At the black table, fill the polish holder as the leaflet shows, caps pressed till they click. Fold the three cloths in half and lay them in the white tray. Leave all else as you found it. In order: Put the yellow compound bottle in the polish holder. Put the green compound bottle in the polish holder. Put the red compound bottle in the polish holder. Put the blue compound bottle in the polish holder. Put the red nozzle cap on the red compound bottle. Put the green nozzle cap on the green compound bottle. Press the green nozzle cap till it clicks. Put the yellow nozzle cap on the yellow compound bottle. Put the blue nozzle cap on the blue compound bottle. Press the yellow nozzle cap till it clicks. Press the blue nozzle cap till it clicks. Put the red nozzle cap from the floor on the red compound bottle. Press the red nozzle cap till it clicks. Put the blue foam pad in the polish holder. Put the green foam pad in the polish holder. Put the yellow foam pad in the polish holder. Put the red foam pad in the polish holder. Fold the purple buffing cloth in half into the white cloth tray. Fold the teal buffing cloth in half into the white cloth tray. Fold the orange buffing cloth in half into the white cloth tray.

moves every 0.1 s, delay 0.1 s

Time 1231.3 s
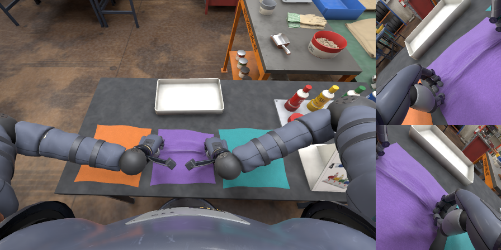C560 R521659307500600500492500600000t517548619i523561623m506558622r490540563l479539556e596581303 L470659310500600500484500401006t516459621i523434625m506440624r490460563l479461557e390581291 E500560

Rt499494503i500502501m500501501r500500497l500500498 Lr500500502l500500502
Rt498493503m500501501r500500497l500500498 Li501498502
Rt499494503i501502501r500501498l500500498 Lm500497501r500500501l500500501
Rt499495502m500501501l500501499 Lt500504501l500500501
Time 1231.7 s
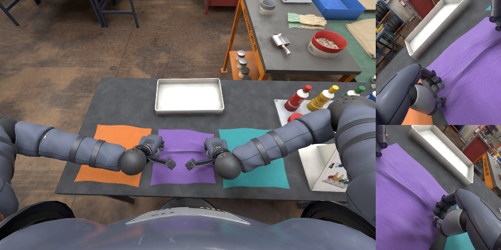C560 R522659308500600500492500600004t516542622i523563624m506559623r490540559l479540554e596581304 L470659310499600500484500401016t515469624i524437625m506437625r490460565l479461559e390581291 E500560

Rt499488502i501501501m500506502r499502505l500499506 Li500497501m500498501
Rr500499508 Lt500503501
Rt500492501 Lt500503501i500496501
R500500499r500499503 Li501496501
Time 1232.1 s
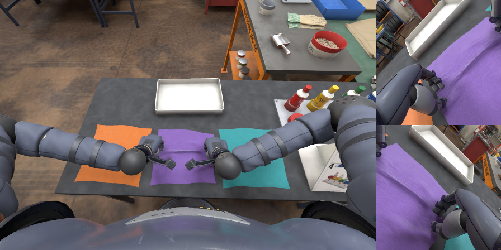C560 R522659308500600500492500600018t515531624i524565625m506563625r490540565l479539559e596581304 L470659310500600500484500401019t515470624i523437625m506435625r490460566l479461559e390581291 E500560

R500498499m500502500 L500499500t500503501i501496501
R500496499m500502500 L500497499
R500494498m500501500 L501494498t500503500i500497500
R499493497 L501492498t500500499i500501499m500501499
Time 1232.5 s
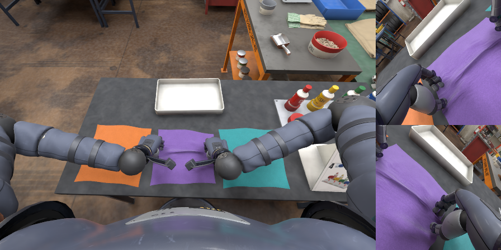C560 R521658307500600499492500600021t515529624i524565625m506565625r490540566l479539559e596580303 L470658309499600500484500401023t515473625i524433626m506434626r490460566l479461559e390581291 E500560

R499492497m500499500 L500491498499500499500t500498499
R499493498 L500492498
R500495499 L500494498500500500500i500501500
R500496499 L500497499
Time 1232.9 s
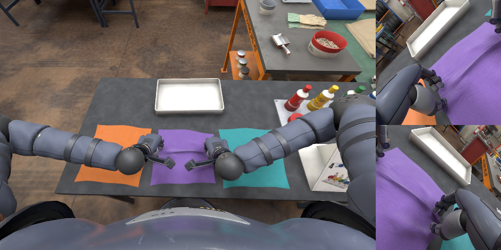C560 R521655306500600500492500600020t515529624i524565625m506565625r490540566l479539559e596580304 L470655308500600499484499401021t515471624i524435625m506436625r490460566l479461559e389580291 E500560

hold
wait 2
Lt500501500i499499500
Lt500508502i499489502m499507495
Lt500523502i498475502m499518479
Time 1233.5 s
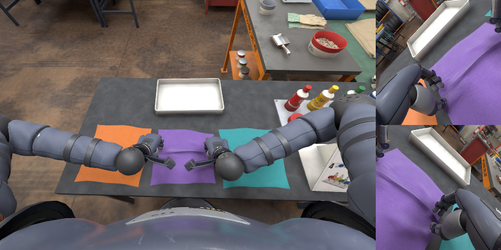C560 R521654306500600500492500600020t515529624i524565625m506564625r490540566l479539559e596579304 L470654308500600500484500401021t515472624i524434626m506436625r490460566l479461559e389580291 E500560

Lt501531501i495469500m500520463
Lt501531498i495472497m501511460
Lt500520496i494483496m501504476
Lm500501490
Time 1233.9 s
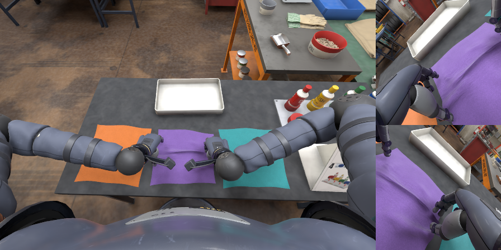C560 R521654306500600500492500600020t515529624i524565625m506564625r490540566l479539559e596579304 L470654308500600500484500401063t516505625i519399625m506457582r490460566l479461559e389580291 E500560

Lm500500495
hold
Lt500501500
hold
hold
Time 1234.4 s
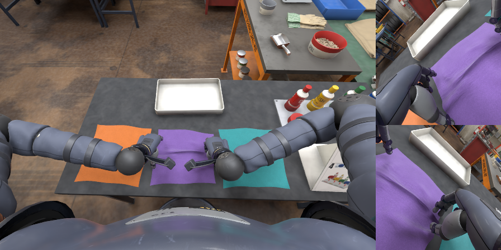C560 R521654306500600500492500600020t515529624i524565625m506564625r490540566l479539559e596579304 L470654308500600500484500401072t515512623i516394624m506457575r490460566l479461559e389580291 E500560

hold
Rt500499500i500501500
Rt500491502i499511503m499494496
Rt500477502i498525502m499482479
Rt500468500i495533499m499481463
Rt500469497i495529496m500489461
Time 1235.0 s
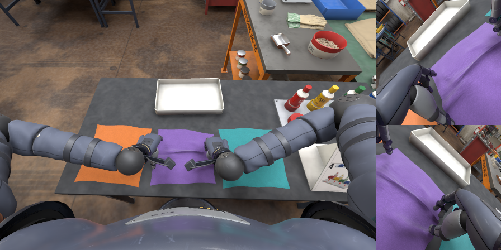C560 R521654306500600500492500600032t515520626i523577628m506556618r490540566l479539559e596579304 L470654308500600500484500401072t515512623i516394624m506457575r490460566l479461559e389580291 E500560

Rt500480496i494517496m501497473
hold
Ri497501499m501499494
hold
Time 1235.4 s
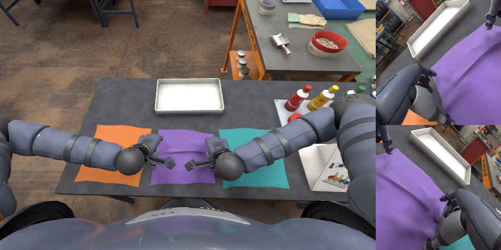C560 R521654306500600500492500600070t515489623i516606624m506544577r490540566l479539559e596579304 L470654308500600500484500401072t515512623i516394624m506457575r490460566l479461559e389580291 E500560

hold
hold
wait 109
R500501500t500508502i500492502 Lt500492502i499503501
R501503500t500518502i500482502 L500502499t500483502i499511502
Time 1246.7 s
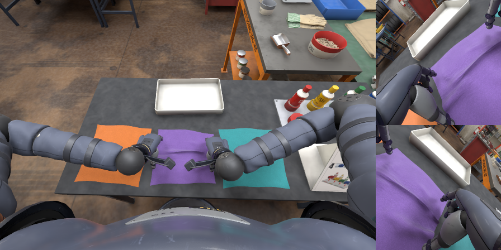C560 R521654306500600500492500600071t515488623i515605624m506543574r490540566l479539559e596579304 L470654308500600500484500401072t515512623i516394624m506457575r490460566l479461559e389580291 E500560

R501503500i500483501 L500503499t500484501i500511501
R501503500t500504500i500498500 L501503500t500489500i500513500
R500503500t500510500i500491500m500500499r500500499l500500499 L501503500t500501500i500501500
R500503501t500503500i500497500m500501500r500501500l500500501 Lt500489500i500512501m500500498r500500499l500500499
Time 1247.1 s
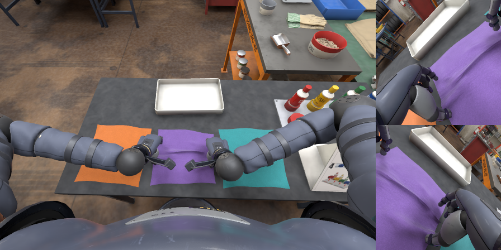C560 R521655306500600500492500600049t515503625i515591625m506543574r490540566l479539559e596580304 L470655308500600500484500401047t515495625i515409625m506457575r490460566l479461559e389580291 E500560

R500503501t501511500i501488500m500500499r500500499l500500499 L500502500t500498500i500504500m500500499r500500501l501500500
R501503500t500499500i500502500m500500501r500500501l501500501 L501503500t500493500i500507500r499500500
R501503500e498498502 L501503499t501481498i501519498m500500497r500500498l500500498
R501503500e499498502 L501503499t500502500i500499500m500500501r500500501l500500501
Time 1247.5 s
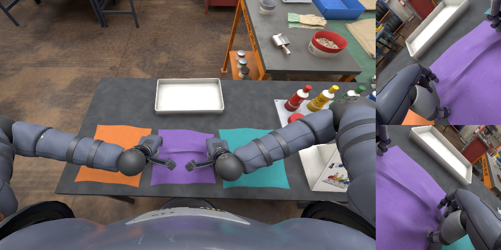C560 R522657306500600500492500600038t515510625i515583626m506543574r490540566l479539559e597581303 L470657308500600500484500401038t515489625i515416626m506457573r490460566l479461559e390581291 E500560

R500502500 L500503500r500500501l500500501
R501502500 L500503500
R501502500 L500502500
R501503500 L501502499
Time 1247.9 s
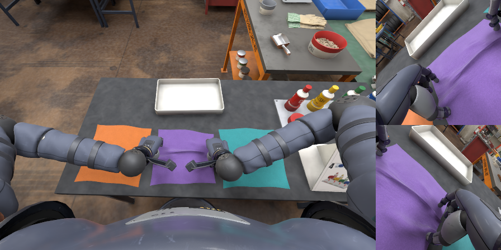C560 R522658306500600500492500600042t515508625i515586626m506543575r490540567l479539560e596580304 L470658308500600499484500401041t515492625i515414626m506457574r490460566l479461560e390582291 E500560

hold
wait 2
R500501500 L500501500
R500502500 L500502500
R500503500 L500502500
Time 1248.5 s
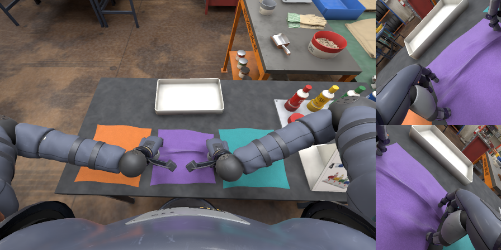C560 R522659306500600500492500600042t515508625i515586626m506543575r490540567l479539560e596581303 L470658308500600500484500401042t515493625i515414626m506457574r490460566l479461560e390582291 E500560

R500503500 L500502500
R500503500 L500502500t500497500i500504500m500500499r500500499
L500503500t500490499i501511499m500500497r500500497l500500498
R500504500t501499500 Lt501483499i502517499l501500497
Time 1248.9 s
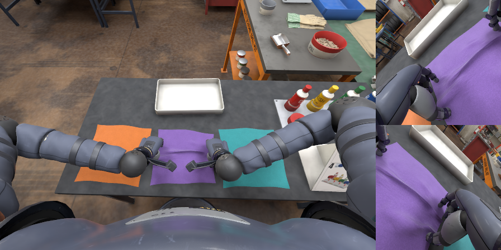C560 R522659306500600500492500600042t514508625i515586626m506543575r490540567l479539560e596581303 L471659308500600500484500401042t515493625i515414626m506457574r490460566l479461560e390583291 E500560

Li501516499m500500497r500500497
L499504500m500500497r500500497l501499497
R500503500 Lm500500497r500500497
Rt502499500 L499503501t501493499i500503500m500500497r500500497l500500498
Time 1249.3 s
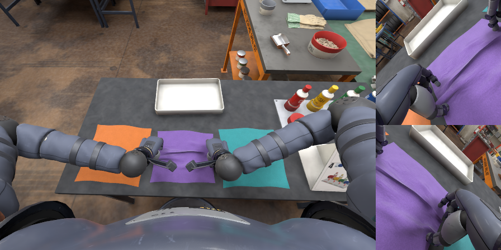C560 R522659307500600500492500600042t514507625i515586625m506543575r490540567l479539560e596581304 L471659308500600500484500401026t515484624i516428625m506457570r490460562l479460556e390583291 E500560

Ri501501500 Lt501494499i500502500m500500497l500500498
Rt502499499 Lr500499499l500499499
Lm500500501
Lm500500502r500499502l500500502
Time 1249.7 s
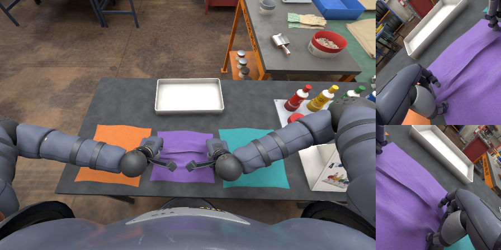C560 R522659307500600500492500600043t515507624i515586625m506543575r490540567l479539560e596581303 L471659308500600500484500401021t515479624i516430625m506456566r490460560l479460554e390583291 E500560

Lt500499500m500500503
Li500499500m500500503r500500503l500501502
R500503500t500510501i500492500 Lt500492499i500507499
Rt500514501i500488500 L499504500t501480495i502519495m501500500r499500500
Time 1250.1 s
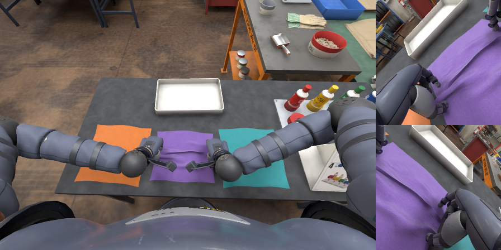C560 R522659307500600500492500600043t515507624i515586625m506543575r490540567l479539560e596581303 L471659308500600500484500401021t515479624i516429625m506457569r490459562l478460556e390583291 E500560

Lt503469490i504530489m500500497r500500497l501499498
Rt501500500i501488500 Lt503471489i505530488m500500497
Ri501488500 Lt502480492i503518492m500500497r500500497l501499498
Ri501488500 L500502501t502483494i503516494m500500497r500499497l500500498
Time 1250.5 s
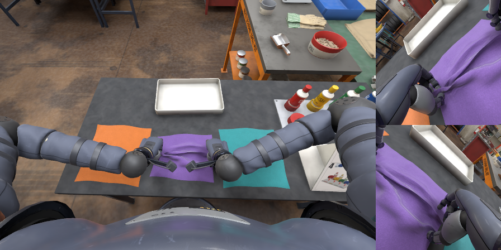C560 R522659306500600500492500600035t514511625i515579626m506543575r490540567l479539560e596581303 L471660308500600500484500401000t516461620i517446621m506457568r490459560l479459555e391583291 E500560

Rt501508500i501492499m500500499r500500499l500500499 L499503501t501486495i502514495m500500497l500500498
Rt501524497i502479494m500500497r500500497l500500498 L499504500t500492498i499508498r500499498l500500498
Rt503537492i505466488l500500497 Lt499495499i499505499m500499498r500499498l500499498
R501504501t503538490i504469488m500500497r500500497l501500497 L499504500t500498500i500502500
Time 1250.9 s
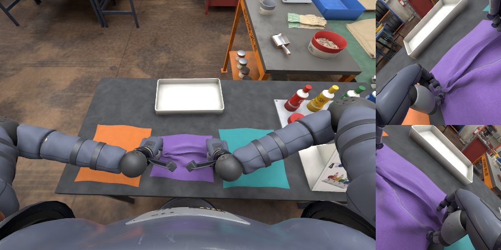C560 R522659306500600500492500600029t515512624i515569625m506543573r490540565l479539559e596581304 L471660308501600500484500401000t516461621i517446622m506457564r490458557l479459552e390583291 E500560

Rt503529490i503481492m500500497r500500497 Lt500500501i500500501m500499499r499499499
Rt502520493i500486495m500500497r500500497l501501497 Lt500502501i499498501m500499500
R500502501t502521492m500500497r500500497 Lt500503502i499497502m500500502r500500502l500501502
R501503501t503520493i502486494m500500497r500500497l500500498 L499504500i499496502m500500503r500501503l501501503
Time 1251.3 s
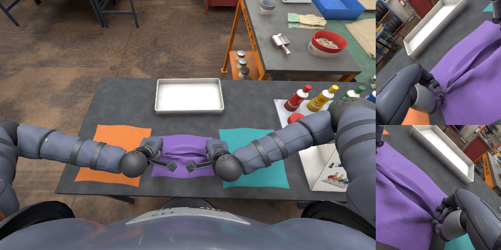C560 R522660306500600499492501600000t515535621i519549619m506544569r490540562l479539556e596581303 L471660308500600500484500401000t516462622i517446623m506455563r490457556l478458551e391583291 E500560

Rt502516495i501490497m500500497r500501497l500500498 Lt500504502i499495502m500501504r500501504l501501503
Rt502510498i501495500m500500497l500500498 Lm500501504r500501503l501501503
R501504500t501507499i500498501m500500497r500501498l500501498 Lm500501504r500501503l500501503
Rt501505500i500499501 L498504500m500500503r500501503
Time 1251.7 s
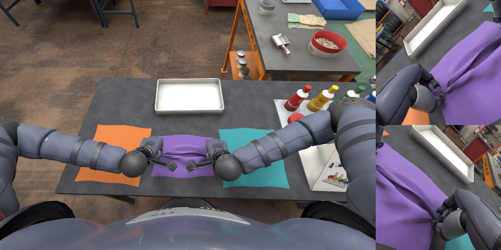C560 R522659307499600500492500600000t515534622i518549621m507544566r490541558l479540553e596581304 L471659308501600500484500401000t516462623i517446624m506456567r490459560l479460554e391583291 E500560

Rt501503500i500500501m500501498r499501499l500501499 Lm500500503l500500502
Rt501501500i500500501m500501500r499502500l500501500 Lr500500502
Rt501500500i500501501m500500502r500501501l500500501
Rm500500504r500500502l500500503 Lm500500501l501500501
R502504500t501499501i499502501m500499504r500499503l501499503 Lt499505502r500500501
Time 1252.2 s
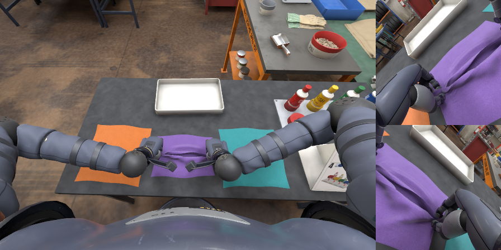C560 R521659307500600500492500600000t514535623i517551624m507544564r490542557l478541552e596581304 L471659308500600500484500401000t516462623i517445624m507457571r490459564l478460557e390583291 E500560

Rm500500504r500499503l501499503
Rt500498501m500500503r500499503l501499503 Lm500500501
Rm500500503r500499503 Lt499504501
Rt501504499i501495498 Lt500498500i500502500
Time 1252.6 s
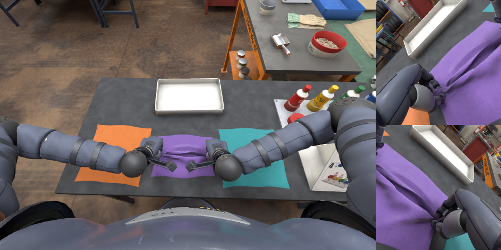C560 R522659306499600500492500600000t515535623i517552625m507544569r490541561l479540556e596581304 L471659308501600500484500401000t516462623i516444624m507457572r490459564l479460558e390583291 E500560

Rt502514496i503486494m500500499r500500499l500500499 L499503501t501489496i502511496m500500498r500500498l500500499
Rt503523491i504478489m500500497r500500497l500501498 Lt502480491i504520491m500500497r500500497l500500498
R501503501t503525490i504476487 Lt502477489i504523489m500500497
Rm500500497r500500497l501501498 L498503500m500500497r500500497l501500498
